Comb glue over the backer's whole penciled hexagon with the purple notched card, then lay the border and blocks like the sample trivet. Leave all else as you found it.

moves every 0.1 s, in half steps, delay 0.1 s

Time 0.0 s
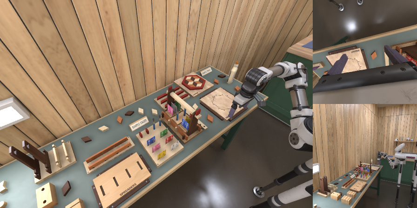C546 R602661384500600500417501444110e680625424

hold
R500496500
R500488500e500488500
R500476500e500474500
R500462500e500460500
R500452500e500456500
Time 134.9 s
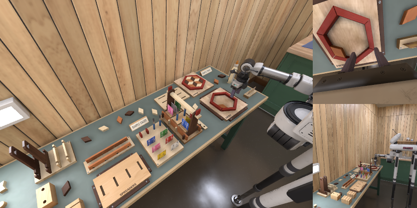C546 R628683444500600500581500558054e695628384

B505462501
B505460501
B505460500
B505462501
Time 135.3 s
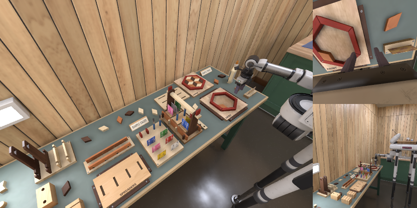C546 R638683454500600500581500559054e706628394

B505466501
B504472501
B503480500
B501490500
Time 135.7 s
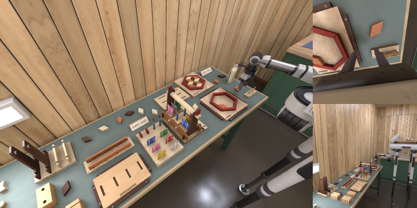C546 R646683462500600500581500559054e715628403

hold
hold
hold
hold
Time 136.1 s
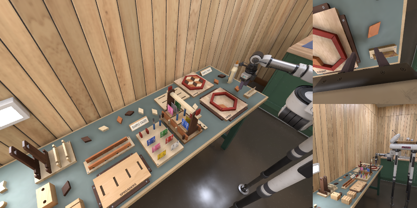C546 R647683462500600500581500559054e715628403

hold
hold
R500498500
R500484500
R500470502502502500500
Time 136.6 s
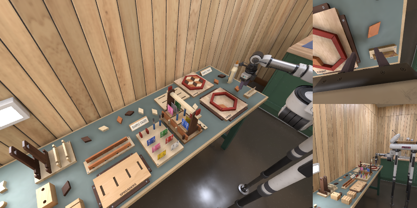C546 R647682462500600500581500559054e715627403

R500466510505506503500
R502478519509512506500
R504496527512518509500
R504512531516522510500
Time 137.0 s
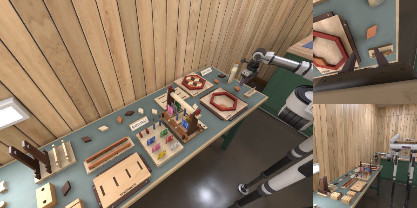C546 R647678467496600507586500551054e716626402

R505526534522528511500
R505534536526532512500
R506538538528534512500
R507540536527532510500
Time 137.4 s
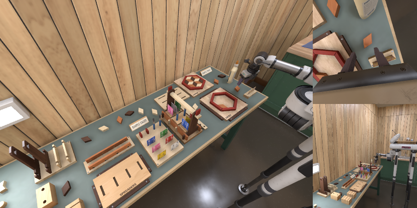C546 R648683473492597523594500534054e719633397

R504538527519522506500
R505534517512512502500
R500522508
R502508502502502500500
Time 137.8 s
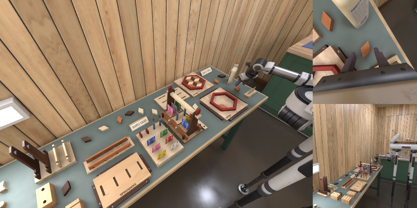C546 R648690477492594533597500523054e719638395

R500500500
hold
hold
R500510502500498500500
R497520504500496500500
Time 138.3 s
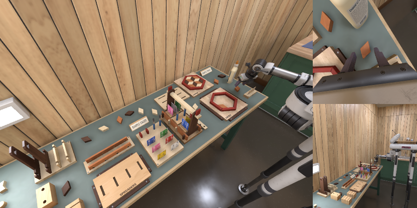C546 R649690477492594533597500523054e719638395

R497534504500494500500
R500538502500494500500
R502536500
R500528500
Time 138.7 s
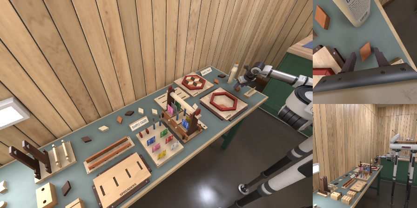C546 R648697478491594533596500527054e719642395

R500516500
hold
hold
R500500500500500500472
hold
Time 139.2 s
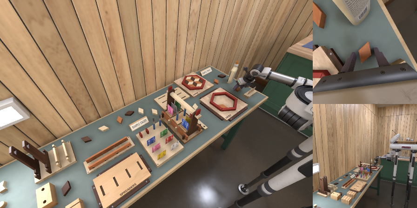C546 R648699478491594533596500527054e719643395

hold
hold
hold
hold
R500496500
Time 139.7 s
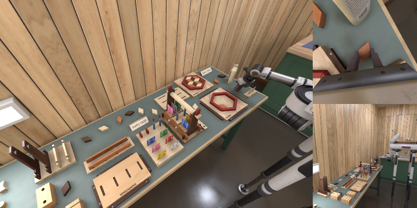C546 R648699478491594533596500527033e719643395

R500482500
R500466500500500500490
R500456500
R498458500
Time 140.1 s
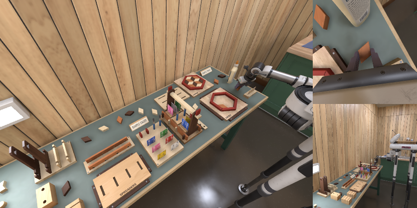C546 R648693478491594533596500527033e719640395

R500472502
hold
R500498500
hold
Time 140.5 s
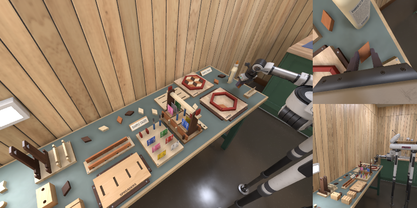C546 R648690478491594533596500527033e719638396

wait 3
R493490494500494500500
R482482488500486500500
R468476479500470500500e497496504
R455478470500454500500
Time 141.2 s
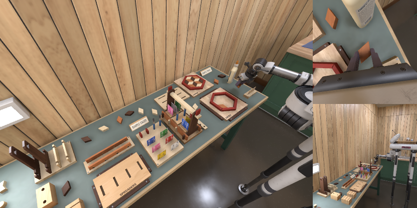C546 R645687475488594532593500536033e719637396

R448482465500442500500
R449486463500434500500
R449490463500432500500
R450492463500432500500
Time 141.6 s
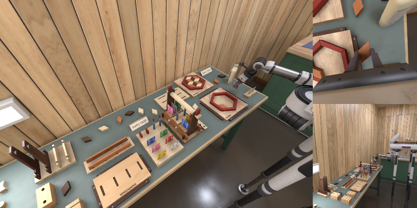C546 R635684468476594524570499572033e719636396

R450496463498432500500
R452496464498430500500
R451498461500430502500
R449502459500432502500
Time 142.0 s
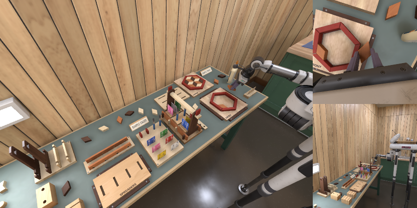C546 R625683461468594510529500596033e716637400

R449508459500438500500e477516530
R451512461498448500500
R465520472500466500500
R483524484500484500500
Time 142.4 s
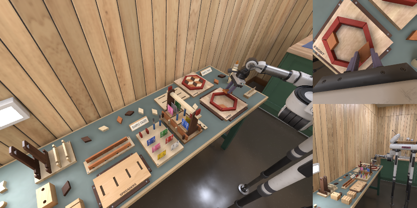C546 R616687453466594498492500600033e712639406

R493520494
hold
R500502500500500500500
hold
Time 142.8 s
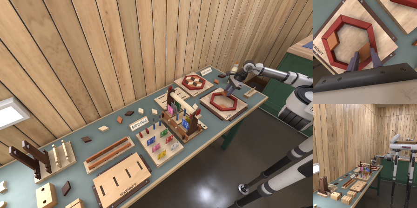C546 R615688452466594497491500600033e712641406

hold
R500502500
R500506500500498500500
R502510500
R502512500
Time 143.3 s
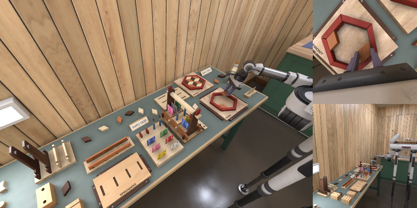C546 R616689452466594497490500600033e712641406

R502514500
R502512502
R503508507
R503506507
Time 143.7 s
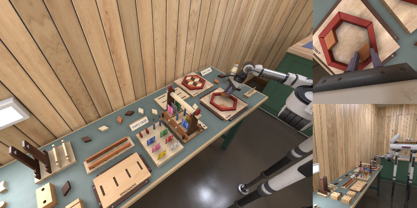C546 R616692453466594497490500600033e712642405

R500504502
R498502498500500500510
R498500498500500500506
hold
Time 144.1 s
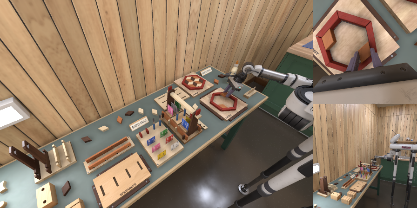C546 R616692453466594497490500600035e712643405

hold
R500498498
R499496496
R497496495500500500461
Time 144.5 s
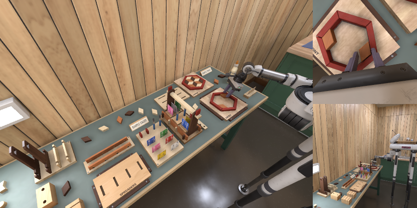C546 R616692453466594497490500600039e712642405

hold
hold
hold
hold
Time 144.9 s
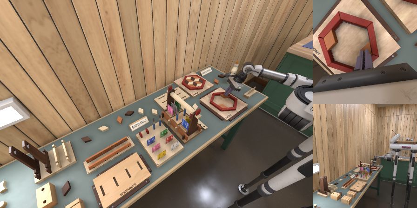C546 R616692452466594497490500600000e712642405

hold
R500502500
R500508500
R502510500
R503508505
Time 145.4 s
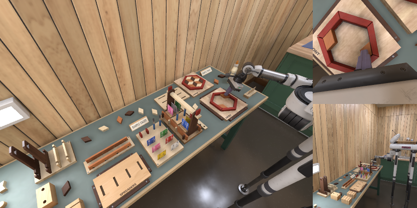C546 R616692452466594497490500600000e712643405

R504506509
R505506513
R507506514
hold
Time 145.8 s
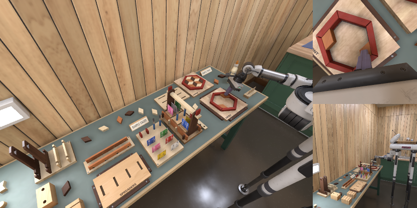C546 R616692454466594497490500600000e712643405

hold
hold
R499492504
R492478509500502498540
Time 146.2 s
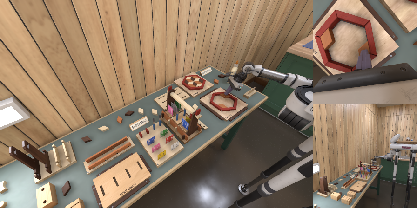C546 R616691454466594497490500600000e712642405

R475466523501506496540
R460462543500510492540
R462466574501518486540
R473472599500526480540
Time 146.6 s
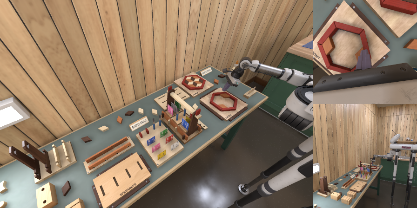C546 R611685462471596499497500600000e704636415

R488478614501532478540
R502484617499534475540
R515492615497536475540
R523498615494536472540
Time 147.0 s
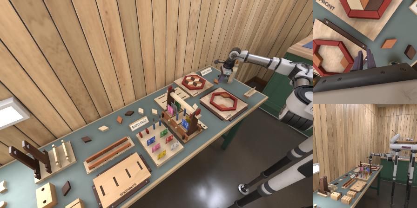C546 R610682485487599502520500598026e689626428

R530504612493536474528
R536506612493536474500
R546512604493534476500
R551516597490530478500
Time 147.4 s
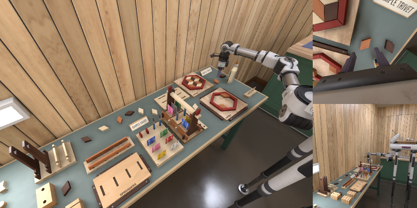C546 R617683510506600496545500589054e669623437

R559524580492526482500
R565532562493522486500
R562532537496514491500
R546530516497506493500
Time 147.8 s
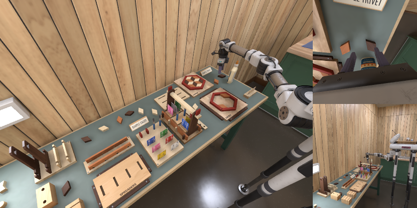C546 R627688521513599490556501583054e650626441

R526520503501502496500
hold
hold
hold
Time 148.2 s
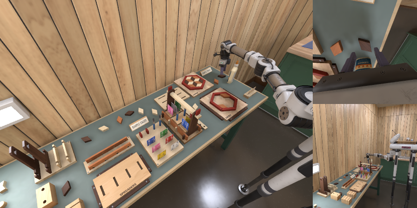C546 R630691521514598490557500582054e651628441

R501508504
R503518507
R501532504
R502538502
R500534502
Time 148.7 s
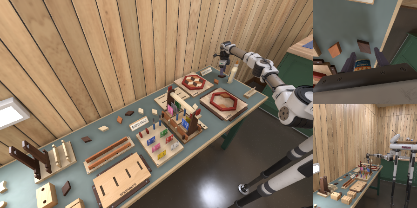C546 R631695522514598490557500582054e648631441

R500524502
R500514500
hold
hold
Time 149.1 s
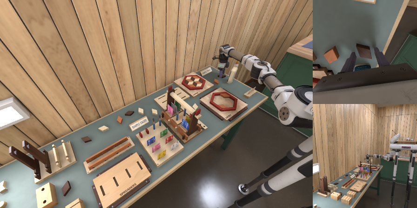C546 R631699522514598490557500582054e647632441

R500500500500500500471
hold
hold
hold
hold
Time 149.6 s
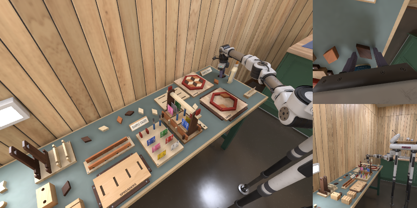C546 R631699522514598490557500582035e647632441

hold
R500496500
R500482500
R500466500500500500490
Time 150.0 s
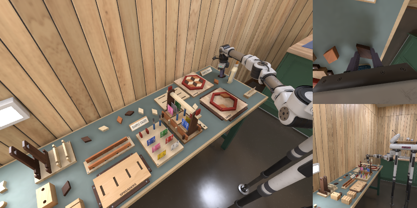C546 R631697522515598490557500582033e647632441

R500456500
R500458500
R500472500
hold
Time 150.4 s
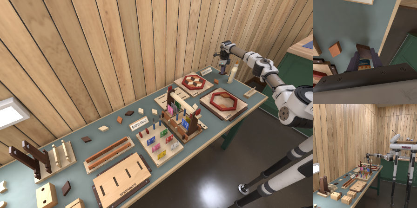C546 R631690522514598490557500582033e648628441

hold
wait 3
R486490497500496500500
R473480492500492500500
R457466473500480500500
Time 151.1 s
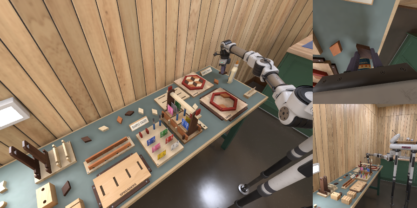C546 R628689521515598491555500584033e648627441

R451462449500468500500
R453462421500452502500
R459468404498442502500
R466476391498434502500e591480474
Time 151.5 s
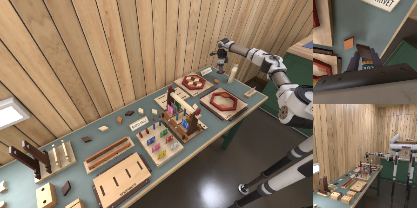C546 R619682507517598496528499596033e665620438

R472480388498430500500
R478486389498428500500
R484490390498426500500
R488494391498426502500
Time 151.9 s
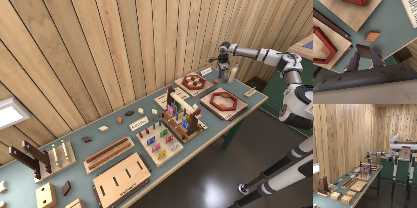C546 R615679488518598504486499599033e680616432

R492498390498426502500
R497502389498428500500
R501506386498428500500
R510510386498432500500e560506459
